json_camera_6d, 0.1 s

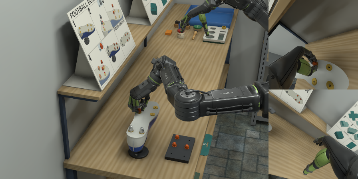R 274 -263 1900, 0 87 49, -92 -19 34, 96, tips 15 -12 123, 21 106 124, 4 106 125, -13 107 122, -28 104 102. L 21 80 1740, 0 87 49, 98 -11 19, 10, tips 16 -34 124, 24 -58 124, 6 -59 125, -10 -40 65, -21 -39 58. Base. Camera 1074, 0 -87 -49
{"right": {"position": [0.274, -0.263, 1.900], "rotation": [-0.393, 0.454, -0.800, -0.920, -0.191, 0.343], "gripper": 0.096, "thumb": [0.015, -0.012, 0.123], "index": [0.021, 0.106, 0.124], "middle": [0.004, 0.106, 0.125], "ring": [-0.013, 0.107, 0.122], "little": [-0.028, 0.104, 0.102]}, "left": {"position": [0.021, 0.080, 1.740], "rotation": [-0.220, -0.473, 0.853, 0.976, -0.110, 0.190], "gripper": 0.010, "thumb": [0.016, -0.034, 0.124], "index": [0.024, -0.058, 0.124], "middle": [0.006, -0.059, 0.125], "ring": [-0.010, -0.040, 0.065], "little": [-0.021, -0.039, 0.058]}, "base": [0.000, 0.000, 0.000]}

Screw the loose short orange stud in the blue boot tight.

{"right": {"position": [0.274, -0.262, 1.900], "rotation": [-0.393, 0.455, -0.799, -0.920, -0.191, 0.343], "gripper": 0.096, "thumb": [0.015, -0.012, 0.123], "index": [0.021, 0.106, 0.124], "middle": [0.004, 0.106, 0.125], "ring": [-0.013, 0.107, 0.122], "little": [-0.028, 0.104, 0.102]}, "left": {"position": [0.020, 0.080, 1.739], "rotation": [0.151, -0.487, 0.860, 0.989, 0.073, -0.132], "gripper": 0.000, "thumb": [0.016, -0.045, 0.120], "index": [0.023, -0.055, 0.123], "middle": [0.006, -0.054, 0.122], "ring": [-0.010, -0.040, 0.062], "little": [-0.021, -0.039, 0.057]}, "base": [0.000, 0.000, 0.000]}
